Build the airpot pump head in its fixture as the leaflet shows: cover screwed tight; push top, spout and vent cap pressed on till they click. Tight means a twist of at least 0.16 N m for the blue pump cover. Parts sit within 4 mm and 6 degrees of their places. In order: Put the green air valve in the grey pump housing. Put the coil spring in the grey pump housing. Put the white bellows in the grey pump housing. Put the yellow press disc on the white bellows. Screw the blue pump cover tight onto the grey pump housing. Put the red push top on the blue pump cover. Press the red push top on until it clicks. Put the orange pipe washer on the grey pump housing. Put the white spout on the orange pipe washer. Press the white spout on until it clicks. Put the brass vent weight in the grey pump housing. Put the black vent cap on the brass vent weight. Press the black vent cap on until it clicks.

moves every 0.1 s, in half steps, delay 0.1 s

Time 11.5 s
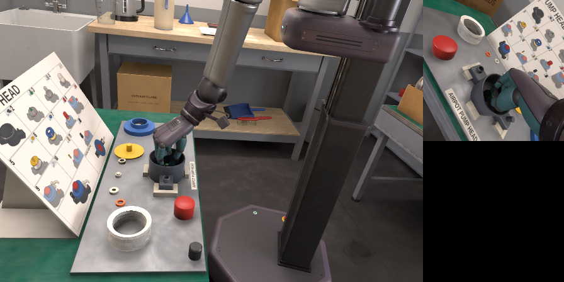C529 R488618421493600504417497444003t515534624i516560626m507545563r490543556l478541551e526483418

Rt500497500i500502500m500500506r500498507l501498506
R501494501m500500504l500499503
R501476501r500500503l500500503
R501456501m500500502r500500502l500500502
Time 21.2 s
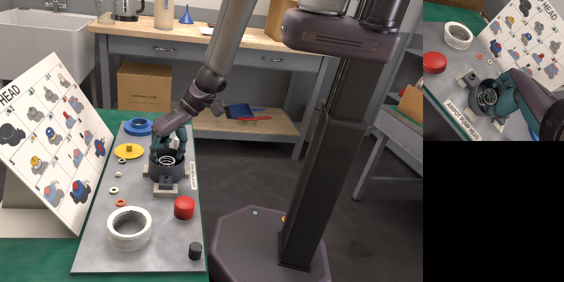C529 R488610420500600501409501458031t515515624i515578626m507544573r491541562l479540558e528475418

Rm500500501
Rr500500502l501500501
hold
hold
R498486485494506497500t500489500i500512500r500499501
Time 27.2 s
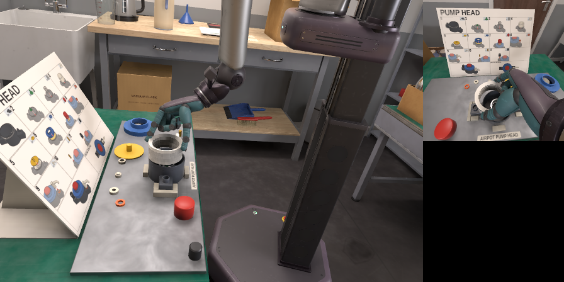C529 R487597418483582445404499528057t515498625i515595627m507545563r490541557l478542552e516470431

hold
hold
hold
hold
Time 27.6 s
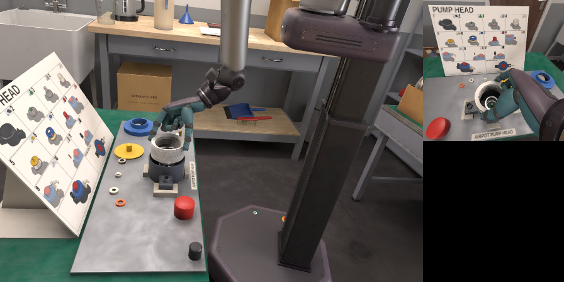C529 R488599421482582446405499530057t515498625i515595627m507545563r490543556l478542551e515473432

R501512501
R500524503501500501500
R500534503
R501534501
R501534501
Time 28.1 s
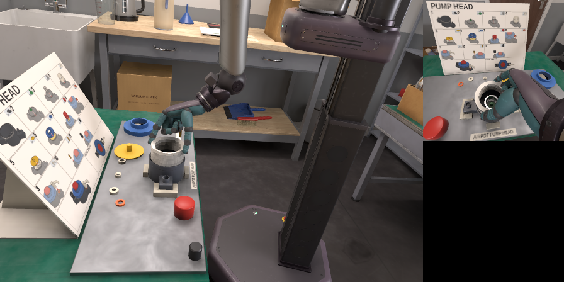C529 R488602421482582446405499530057t515498625i515595627m507545563r490543556l478542551e515476432

R501530501
R503522503
hold
hold
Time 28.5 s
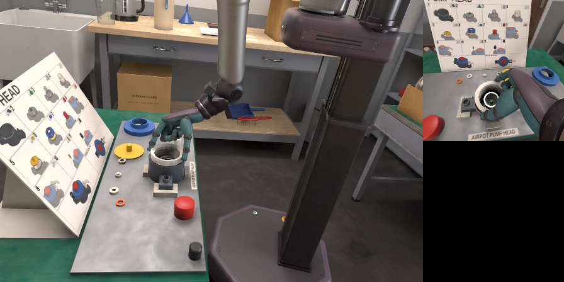C529 R488608421482582446405499530057t515498625i515595627m507545563r490543556l478542551e514481431

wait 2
Rt501505501i500495501
Rt499500500i500499500
Rt500498500i500502500
Rt500497500i500503499
hold
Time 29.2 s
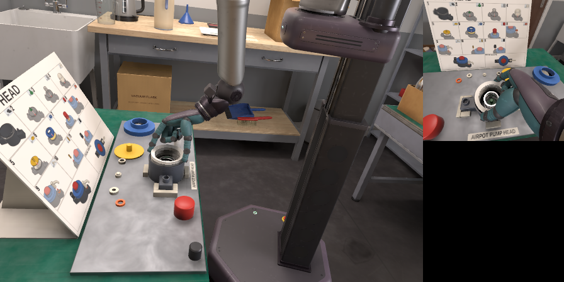C529 R488608421482583446405499530059t515496625i515596626m507545563r490543556l478542551e514482431

Rt500497500i500501500m500499503r500499502l500499501
R501496501i500505499m500500506r501497503l501498505
R501492501t500498500i500506499m500500506r500499505l501499504
R501490501i500504499m500500506r500499503l501498504
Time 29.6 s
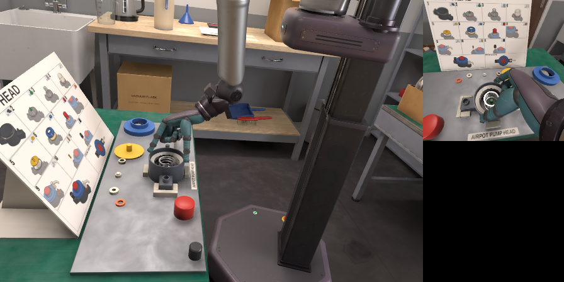C529 R488608421482582446405499530063t515493624i515597626m507544566r490542557l478540552e514482431

Ri500502499m500499505r500501505l501499504
R501494501r500499505l500500504
Rm500500502r500499505
Ri500504499r500500502
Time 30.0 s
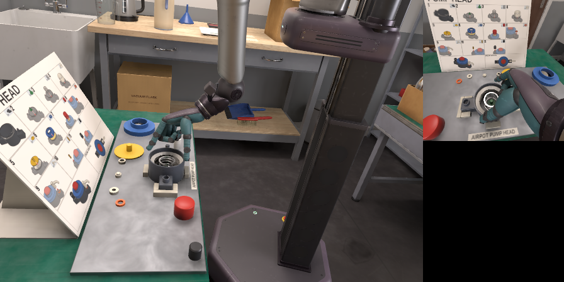C529 R488607421482583446405499530064t515492624i515598626m507543573r490541563l479539558e514481431

Rr500500501
R500496503t500506500i500498499
R491488513497502500500t500512500i500490500
R477480528493504502500t500512500i500488500e490486517
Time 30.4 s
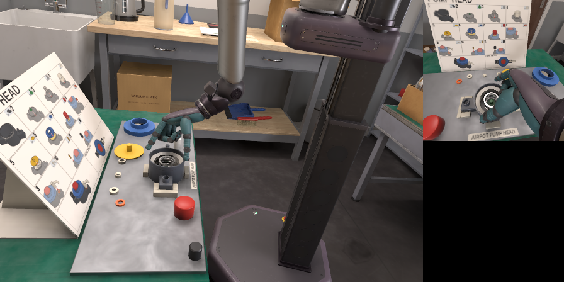C529 R488607421482583446405499530063t515493624i515600626m507544574r490540566l478539559e514481431

R454480553489510503500t500511500i500489500e475494539
R437486572485512505500t500512500i500488500
R421496587483516506500t500512500i500489500
R414506595482516508500t500511500i500489500
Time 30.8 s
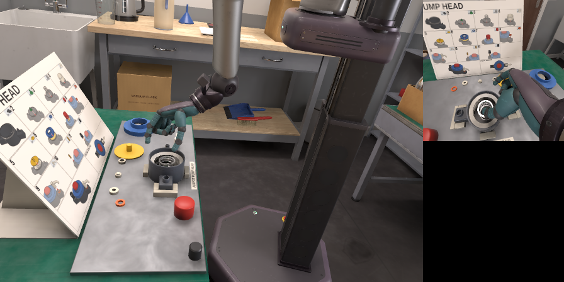C529 R481604427479580443406499534040t515509625i515584626m507544574r490540566l478540559e511479437

R414516589482518508500t500509500i500489500
R420524582483516506500t500508500i500495500e465546574
R435528560487512505500t500502500i500496500e477542552
R454528539492508503500t500503500
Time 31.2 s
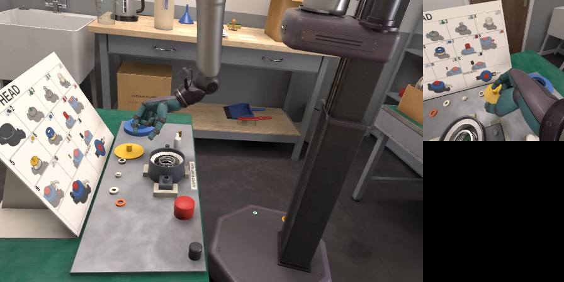C529 R466606442470573438410500543021t515521625i515571626m507544574r490540566l478540559e503485450

R474520520494506503500t500505499i500492499l501500500
Rt500501500i500498500
Rt500501500i500501500
Rt500499500
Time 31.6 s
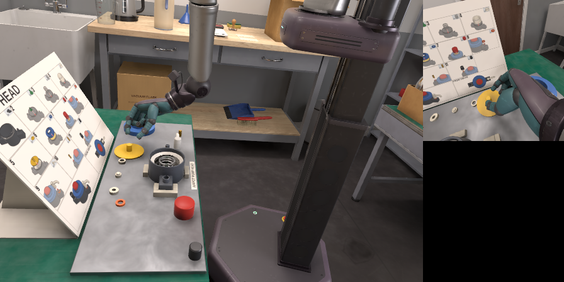C529 R460610446467569436411500546015t515525624i515566625m507544574r490540566l479540559e501490455

hold
hold
R498516493
R492534485501500499500
R489546479
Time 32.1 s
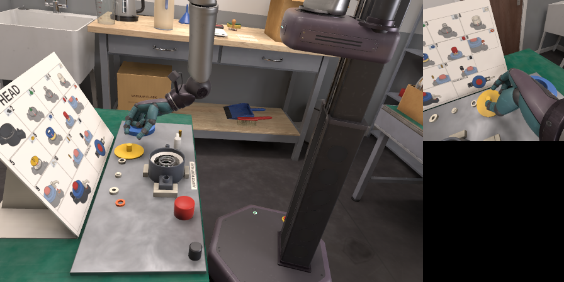C529 R460610446466569436412500547017t515524624i515569626m507544574r490540566l479540559e501491455

R491544481
R495530487
hold
hold
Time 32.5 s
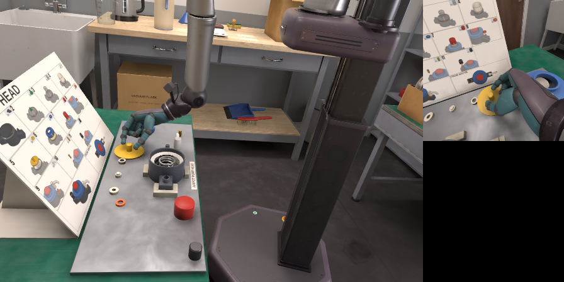C529 R458618443467570437412500547017t515524624i515569626m507544574r490540566l479540559e502497454

hold
hold
Rt500505500i500495500
hold
Ri500495500
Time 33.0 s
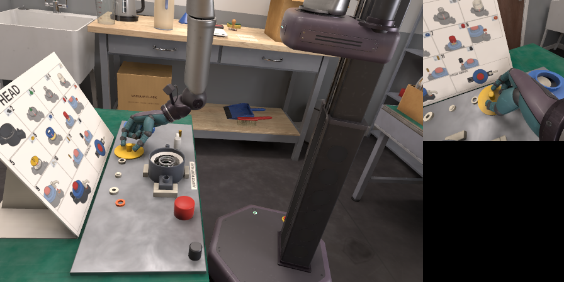C529 R458618443467570437412500547014t515527624i515567626m507544574r490540566l479540559e502498454

Rt500504500i500495500
Ri500495500
Rt500503500i500494500
Rt500504500i501494500
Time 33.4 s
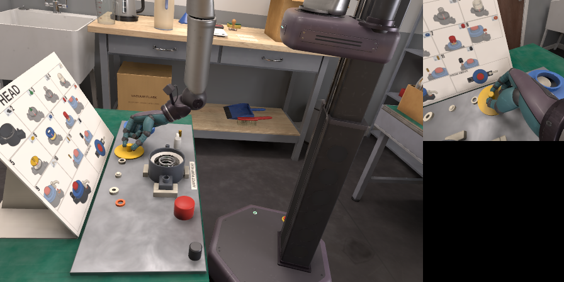C529 R458618443467570437412500547006t515531624i516561626m507544574r490540566l479540559e502497454

Rt499500500i500498499
Rt500506498i501492497m500500499r500500499
Rt501513496i502487495m500500497r500500497l500500497
Rt502518494i503484494
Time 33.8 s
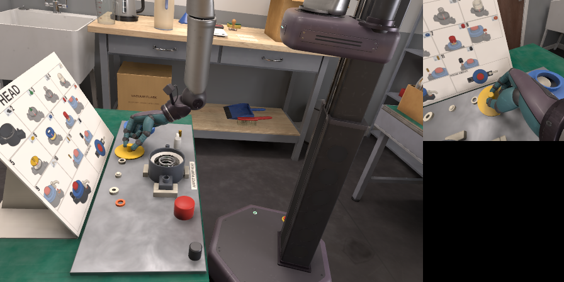C529 R458618443467570437412500547004t515532624i516558625m507544573r490540565l479540559e502497454

Rm500500497r500500497
R501488501i503484494m500500497r500500497l501501498
R503468500m500500497l501501498
R511442494m500500497r500500497l500501498e502448486
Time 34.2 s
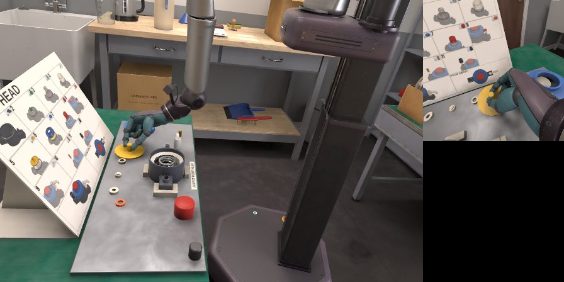C529 R458618443467570437412500547003t515533624i517558625m507544569r490540561l479540555e502497454

R525420485t501511497i501488496m500500497l500500498
R547414469500496500500t501507499i500493498m500500497r500501497l500500498
R566420454500494500500m500500497l500501498
R585440442500492500500t502508498i501492498e525446455
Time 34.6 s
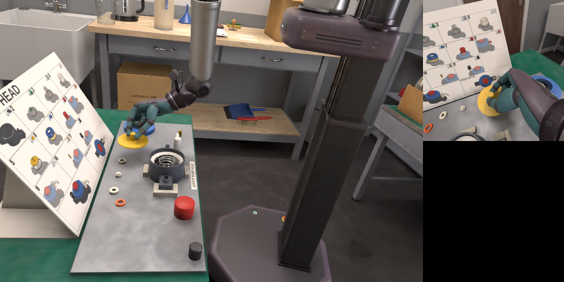C529 R462606440467570437411500546004t515532624i516559626m507544566r490541558l479541553e502487451

R596460433499492501500t502510497i502490497m500501498r499501499l500501499e529470445
R600482431499492501500t502512496i502488496l500500499e530494441
R596498433499492501500t501513496i502486495r500501499
R582510442500492500500t501514495i502485494r500501499
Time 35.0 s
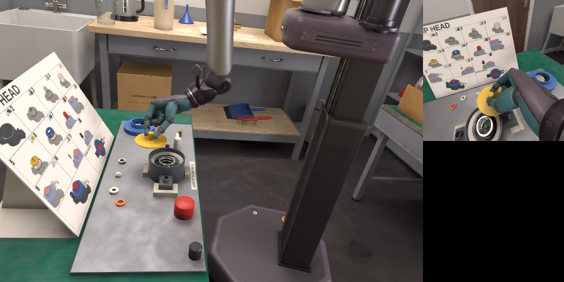C529 R477599429470570435409500542004t516533624i516559626m507545563r490542557l478542552e507480443

R563518457
R541516473t501511496i502489496r500501499
R524512489t501508498i501494498
R510504495
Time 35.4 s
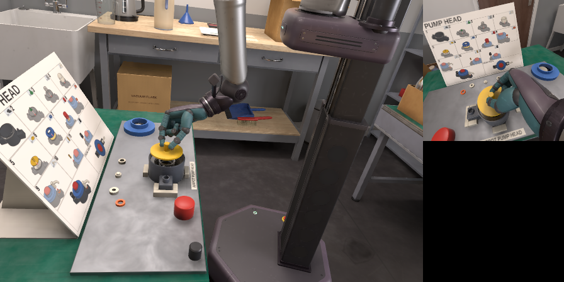C529 R487602422472570434408500540004t516532624i516558625m507545563r490543556l478542551e510483437

Ri501493498
Rt501507498
hold
R501500501
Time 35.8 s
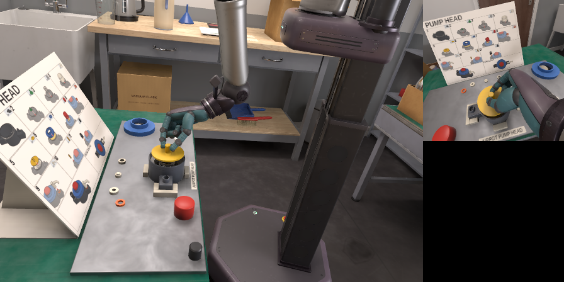C529 R488602421472570434408500539004t516532624i516559626m507545563r490543556l478542551e510484437

R500508503
R500518503501500499500
R500526503
R500530503
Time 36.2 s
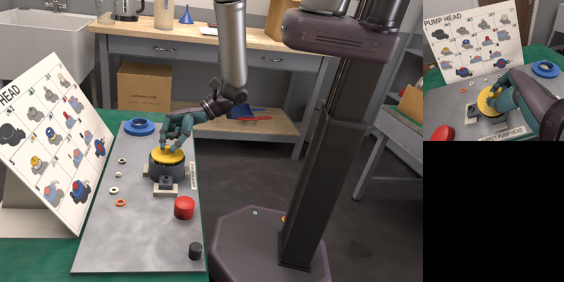C529 R488604421472570435408500539005t516532624i516559626m507545563r490543556l478542551e510485437

R501522501
R501512501
hold
hold
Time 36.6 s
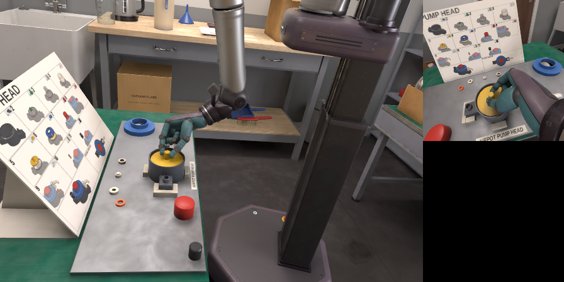C529 R488608421472571435408501539005t516532624i516559626m507545563r490543556l478542551e510489437

Rt500506498i501494498r500500501
Rt500502500i500498500r500500501
Rt500499500i500501500r500500499
Rt500497500i499503500r500500499
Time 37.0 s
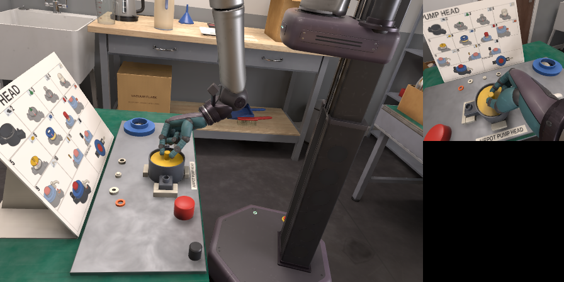C529 R488608421472571435408501539006t515531624i516559626m507545563r490543557l478542551e510489437

Rt500495500i499505500
Rt500493500i499509500m500498503r500500503l500500503
Rt500496500m500499504r500499504l500499503
Ri500504499m499499508r500498507l501498506
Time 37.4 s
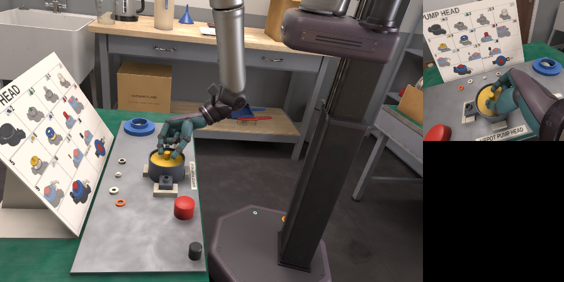C529 R488608421472571435408501539015t515525624i515566626m507544565r490543558l478541553e510489437

Rr500499504l500499503
Rm500501504r499501503l500500503
R501496501m500500502r500500502l500500502
R501484501m500500502r500500502
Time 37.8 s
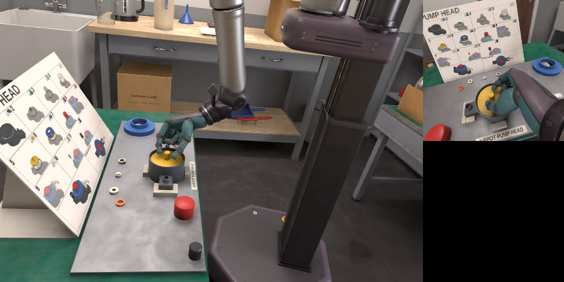C529 R488608421472571435408501539016t515525624i515569625m506544571r490542563l478540557e510489437

R501470501m500500502
R501460501m500500502r500499501l501500501
R503460503r500499501e506462497
R503472503
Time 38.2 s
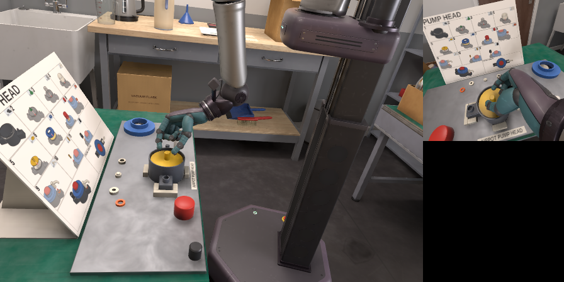C529 R487604421472571435408500539016t515525624i515569625m506543574r490541565l479540559e510486437

Rr500500501l500499501
Rr500500501
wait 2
Rt500499500i500501501m500500501
Rt499492502i501511503m499501512
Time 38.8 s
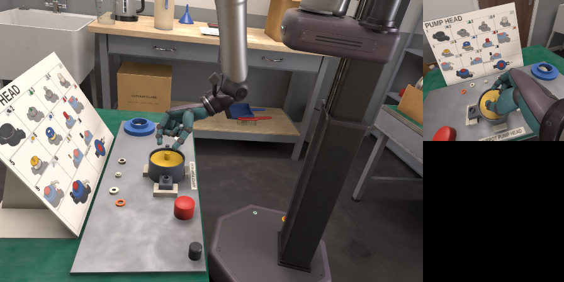C529 R488601422472571435408501539016t515525624i515569625m506543574r490540566l479539560e510482437

Rt499478502i501522502m498512533
Rt500469499i504529498m498539546
Rt501472497i508525497m498561536
Ri507515497m502542517
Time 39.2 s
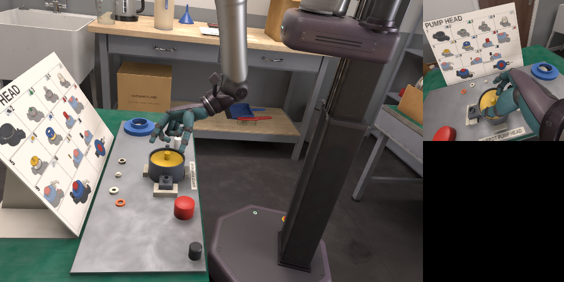C529 R488601422472571435408501539067t515499626i518596626m504567618r490540566l479539560e510482437

Rm502527502
hold
hold
hold
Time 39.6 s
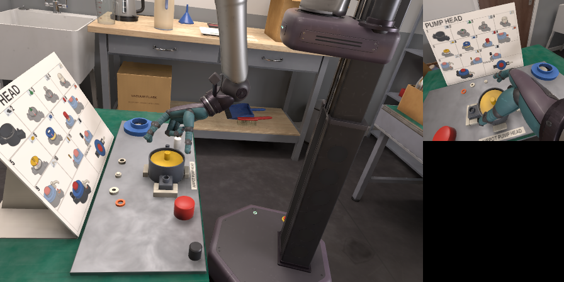C529 R488601422472571435408501539096t515488623i524606624m506605625r490540566l479539560e510482437

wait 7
R491498519506486497500t500511501i500490501m500493500
R476498541513472495500t500515501i500485501m500488500
R459498568525456493500m500488500
R450500587532444494500m501495500
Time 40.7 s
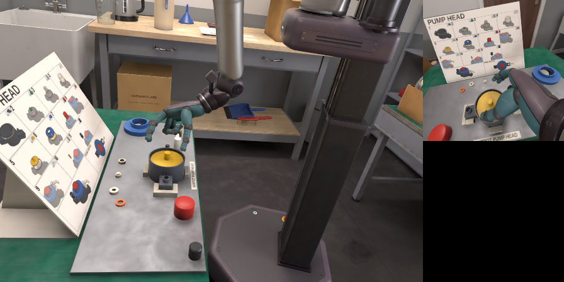C529 R486601425479574435405501531080t516500624i523593625m506597625r490540566l479539560e510481438

R445500599539436495500i500498500m501495500e484468542
R446502605541434497500i500499500m500497500e484480542
R444502606541432502500e486490533
R446504605541432505500e486506530
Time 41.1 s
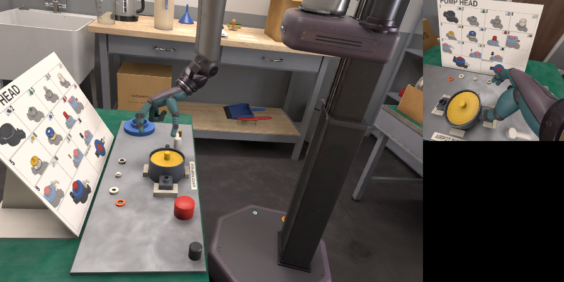C529 R477602440502586449400500497073t515503624i523590625m506591625r490540566l479539560e507476445

R447506603540432509500e487516523
R450508603540432512500e487528520
R450510603538432515500
R451512601535432521500
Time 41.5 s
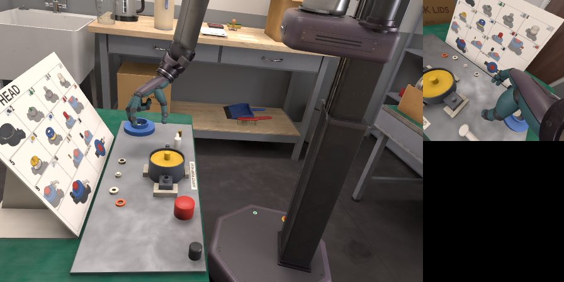C529 R468604458512595473409500459073t515503624i523590625m506591625r490540566l479539560e504478449

R452516600532432524500
R458518594528436526500
R465522577522448520500
R477524555515464516500
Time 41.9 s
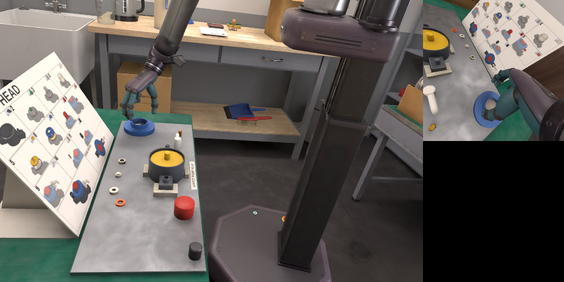C529 R460607475505600494431499428073t515503624i523590625m506591625r490540566l479539560e502485454

R487518532508480510500
hold
hold
hold
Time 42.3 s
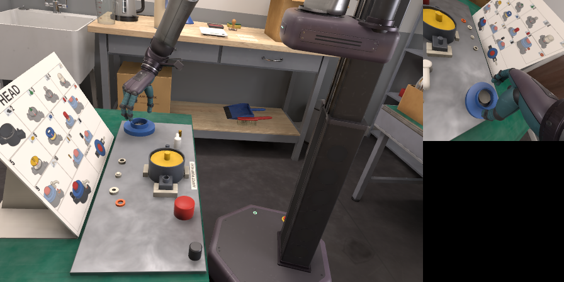C529 R457610480500600499440500420073t515503624i523590625m506591625r490540566l479539560e500491458

R501498501501500501500
hold
hold
hold
R503516503
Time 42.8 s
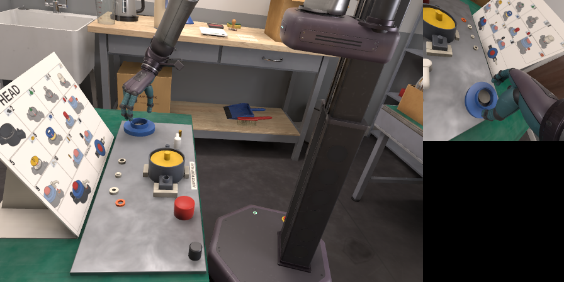C529 R457610480500600500440500420073t515503624i523590625m506591625r490540566l479539560e500491458

R503532503
R503544503e500538506
R501542501e500540506
R503528500
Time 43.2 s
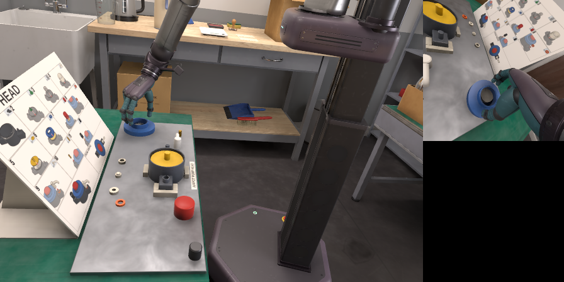C529 R457615481500600500440500420073t515503624i523590625m506591625r490540566l479539560e500494459

hold
hold
hold
Rt500507500i500494500m500495500
hold
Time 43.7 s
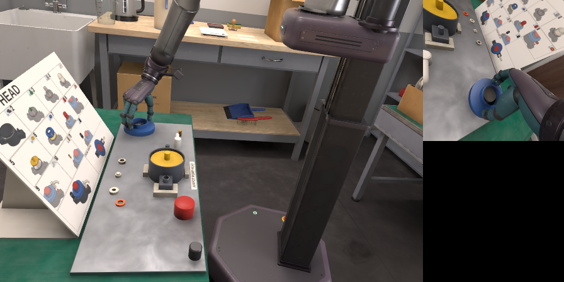C529 R457618480500600500440500420072t515503624i523590625m506591625r490540566l479539560e500497459

Ri500495500m500495500
Rt500505500i500495500m500495500
Rt500505500i500495500m500495500
Ri500495500m500495500
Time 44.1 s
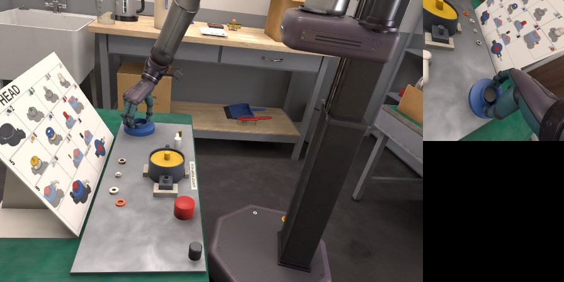C529 R457618480500600500440500420057t515511624i523582625m506584625r490540566l479539560e500497459

Rt499500500i500499500m500495500
Rm500495500
Rt500505500i500498500m500499500r500500499l500500499
Rt501512499i500495500m500497499r500500497l501501498
R504496501t501517498i500493499m500495498l501500497
R507484493500492500500r500500497l501501497
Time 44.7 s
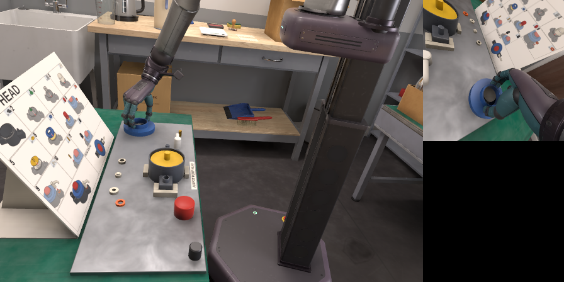C529 R457618480500600500440500420053t515512624i524580625m506580626r490540565l479539559e500497459

R513468480500482500500t501515498i499492499m500492498r500500497
R522456458500464500500m500492499r500500497l501500498
R532450438500450500500r500500497l500500498
R542452424500438500500
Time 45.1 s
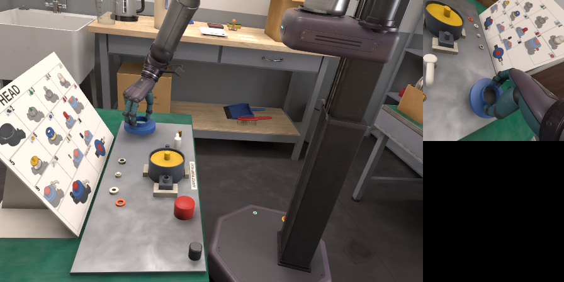C529 R459614478500600500447500415052t515513624i524580625m506580625r490540561l479540556e501494457

R543454420500434500500r500501497l500500498
R544458419500432500500
R543462417500432500500r500501498l500501498e529488435
R546466417499432499500e532492435
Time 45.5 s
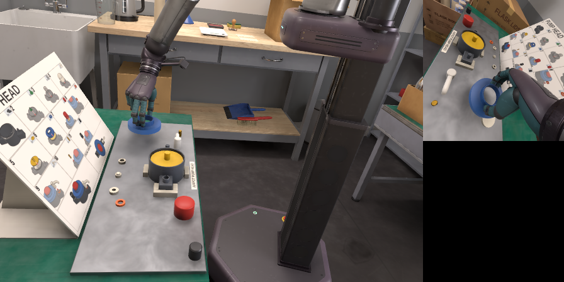C529 R465606465499600500480500402052t515513624i524580625m506580625r491541558l479540553e504489448

R543466417499430499500r499501498e535488437
R544468419499432499500e535490440
R541470419500432500500r499501499l500501499e538490440
R544470419500432500500
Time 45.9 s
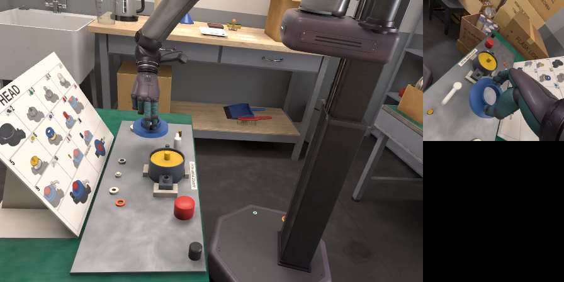C529 R472601451500600500519500402052t515513624i524580625m506580625r490542556l478541552e510487437

R543476417500432500500
R544478419501432499500
R543480417501432499500
R543486417500432500500
